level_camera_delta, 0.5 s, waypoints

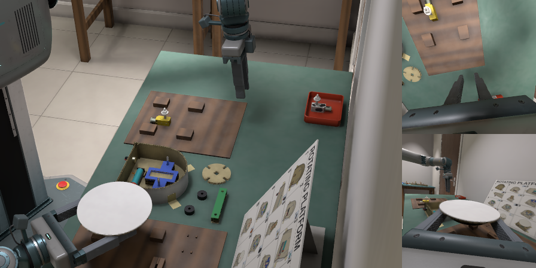R -201 996 974, 82 0 57, 57 -1 -82, 114. L 92 1001 1435, 11 99 -4, 28 0 96, 33. Base. Camera 1093, -1 63 78, 100 2 0

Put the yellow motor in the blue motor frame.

R499500499501500500497 L270515479504504513500 B500500500
